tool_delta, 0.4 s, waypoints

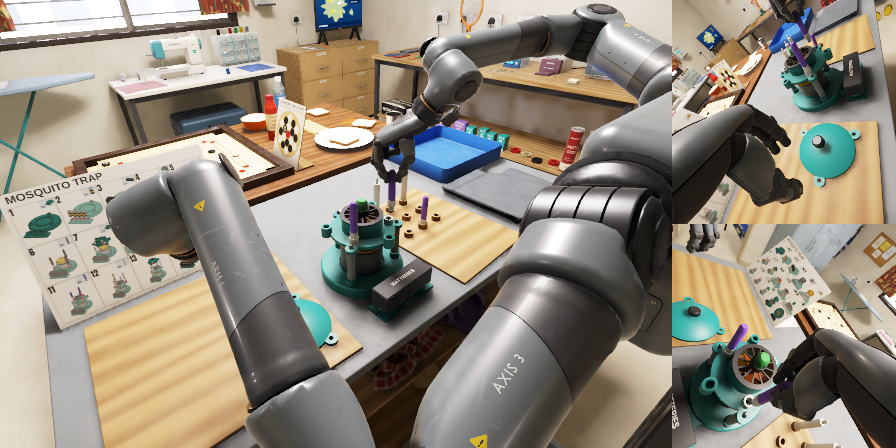R 104 348 702, 0 100 2, -97 -1 26, 7, tips 17 32 123, 24 55 124, 6 56 125, -13 42 57. L -163 395 429, 0 100 0, -23 0 -97, 45, tips 17 -16 124, 26 -78 125, 6 -78 124, -15 -78 121. Base. Camera 598, -2 55 83, 100 4 0

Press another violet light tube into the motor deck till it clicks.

R506503510499501500493t500510497i500495498m500493496r500501499 L500500499500500500501t500500500i500500500m500500500r500500500 B500500500
